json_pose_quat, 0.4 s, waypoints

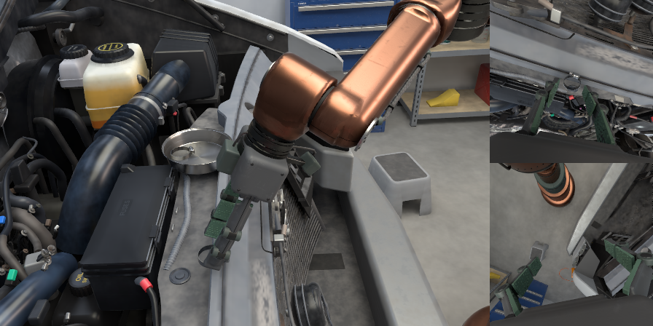R 505 77 1418, 0 0 -100, 0 100 0, 138. L 426 962 1122, 30 34 -89, -76 65 0, 57. Camera 20 1259 1575, 63 -57 -53, -70 -71 -6
{"right": {"position": [0.505, 0.077, 1.418], "rotation": [0.000, 0.000, -1.000, 0.000], "gripper": 0.138}, "left": {"position": [0.426, 0.962, 1.122], "rotation": [0.214, -0.405, 0.884, 0.096], "gripper": 0.057}}

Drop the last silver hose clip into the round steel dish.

{"left": {"position": [0.428, 0.965, 1.112], "rotation": [0.215, -0.404, 0.884, 0.097]}}
